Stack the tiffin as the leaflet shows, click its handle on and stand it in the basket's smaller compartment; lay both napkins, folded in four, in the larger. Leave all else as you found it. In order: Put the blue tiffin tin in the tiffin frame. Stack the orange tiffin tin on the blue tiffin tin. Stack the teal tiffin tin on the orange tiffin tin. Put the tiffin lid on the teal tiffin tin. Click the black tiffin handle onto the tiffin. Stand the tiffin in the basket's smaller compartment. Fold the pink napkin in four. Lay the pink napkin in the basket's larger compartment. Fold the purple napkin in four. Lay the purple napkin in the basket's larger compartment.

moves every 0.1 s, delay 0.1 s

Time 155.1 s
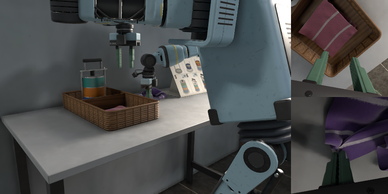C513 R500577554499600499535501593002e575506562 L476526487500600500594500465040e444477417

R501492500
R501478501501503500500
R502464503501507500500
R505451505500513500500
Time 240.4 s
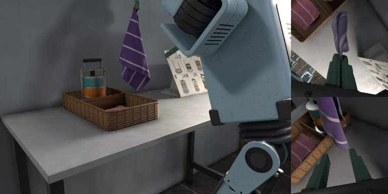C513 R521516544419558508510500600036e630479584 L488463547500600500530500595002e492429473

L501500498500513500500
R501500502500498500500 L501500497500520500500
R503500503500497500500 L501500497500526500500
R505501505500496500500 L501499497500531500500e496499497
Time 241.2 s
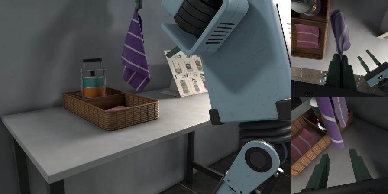C513 R524516548418558499499500600036e637478583 L489463545500600500587500550002e488430471

R508500507500493500500e515491497 L501499496500537500500e495501497
R508500507500493500500 L501499496500537500500e494502496
R507499506500493500500 L502498495500536500500e495500497
R506500506500494500500 L502499495500536500500e494501497
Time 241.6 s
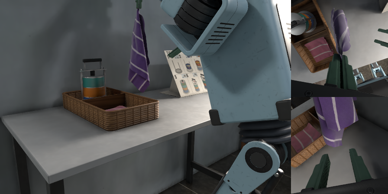C513 R528516551419557490487499599036e645474581 L489462543500600500600500491002e485430469

R505501505500495500500 L501500496500536500500e494502497
R504500504500496500500 L501500496500535500500
R503500502500497500500 L501500496499534500500
L501499496499534500500
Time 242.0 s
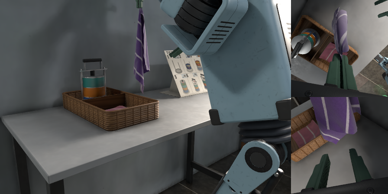C513 R530516552419557485482499598036e648473580 L490462541500600500585500448002e483431468

R500500501 L501499496500534500500e495502498
L501499496500532500500e496501496
L501500497500529499500e497501498
L501500497500525500500
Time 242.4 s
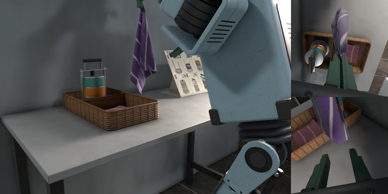C513 R530516553419557485481499598036e648473580 L490462539500600500546500411002e481433467

L501499497500521500500
L501500498500518500500
L501500499500515500500
L501499499500513500500
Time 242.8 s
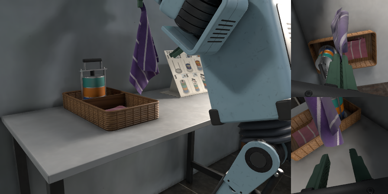C513 R530516553419557485481499598036e648473580 L491462538500600500520500402002e480433467

L500500498500511500500
L500500499500508500500
L500500499500505500500
hold
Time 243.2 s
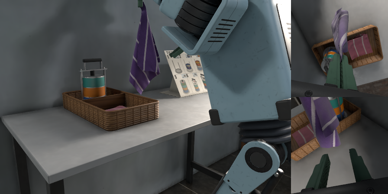C513 R530516553419557485481499598036e648473580 L491462538500600500508500400002e479434467

hold
hold
hold
hold
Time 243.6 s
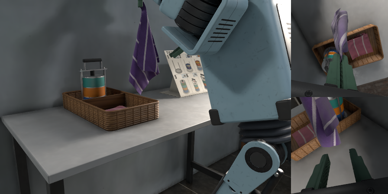C513 R530516553419557485481499598036e648473580 L491462538500600500507500400002e479434467

hold
hold
hold
L500500500500501500500
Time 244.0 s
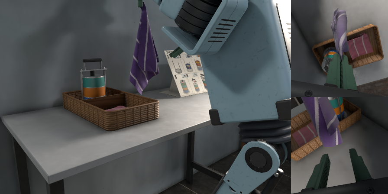C513 R530516553419557485481499598036e648473580 L491462538500600500508500400002e479434467

hold
hold
hold
R495502497500503499496
R490505495500506499500
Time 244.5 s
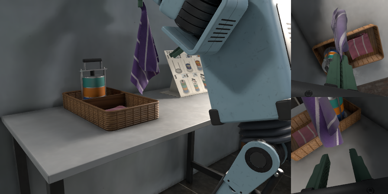C513 R530516553419557485481499598036e648473580 L491462538500600500507500400002e479434467

R484507492500510500500 L500500500
R481508491500512500500
R479507491500512500500
R480506492500511500500
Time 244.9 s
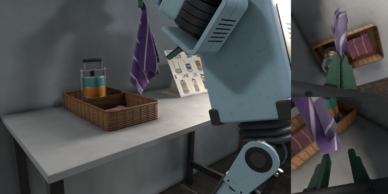C513 R524519550419558495493500600032e639477582 L491462538500600500507500400002e479434467

R482505495500508501500
R483503499
R485503501
R486502502
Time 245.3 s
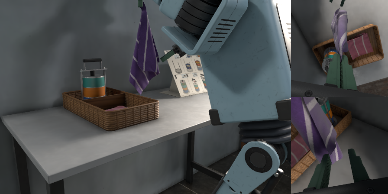C513 R516521548418558504505500600032e627481584 L491462538500600500507500400002e479434467

R487501503e488496500
R488500505
R491500505
R494500504
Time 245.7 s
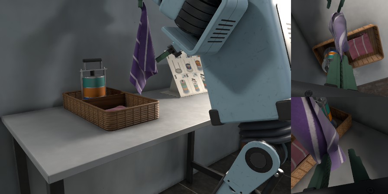C513 R509521549418558504505500600032e621480584 L491462538500600500507500400002e479434467

hold
hold
R500500500500500500468
hold
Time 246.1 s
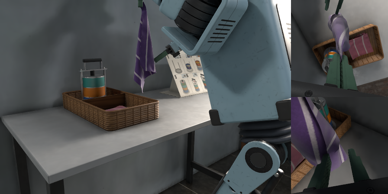C513 R508521550418557504505500600032e621480584 L491462538500600500507500400002e479434467

hold
hold
hold
hold
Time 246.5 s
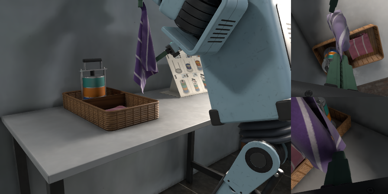C513 R508521550418557504505500600000e621480584 L491462538500600500507500400002e479434467

hold
hold
hold
hold
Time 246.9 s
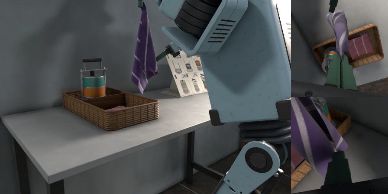C513 R508521550418557504505500600000e621480584 L491462538500600500507500400002e479434467

hold
hold
hold
hold
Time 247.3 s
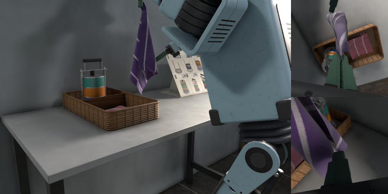C513 R508521550418557504505500600000e621480584 L491462538500600500507500400002e479434467

hold
hold
hold
hold
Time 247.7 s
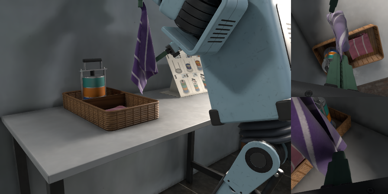C513 R508521550418557504505500600000e621480584 L491462538500600500507500400002e479434467

hold
hold
hold
hold
